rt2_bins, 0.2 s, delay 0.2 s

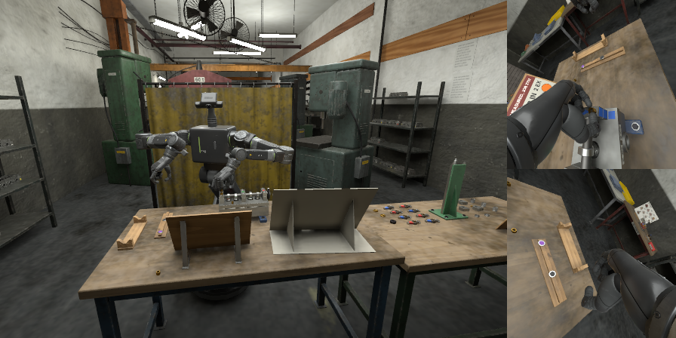R 532 -46 203, -5 -10 -99, 90 -43 0, 18, tips 17 24 107, 17 70 108, 6 43 74, -10 40 66, -22 39 60. L 415 236 141, 0 -1 -100, -77 64 0, 6, tips 19 -32 106, 18 -61 108, 7 -45 69, -10 -42 62, -21 -40 55. Base. Camera 1533 757 590, -92 -28 -26, -29 96 -1

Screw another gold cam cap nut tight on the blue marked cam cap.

0 128 128 128 128 128 128 208 128 128 128 128 128 128 128 128 128 128 128 128 128 128 128 128 128 128 128 128 128 255 126 127 127 128 128 128 128 128 128 128 128 128 128 128 128 128 128 128
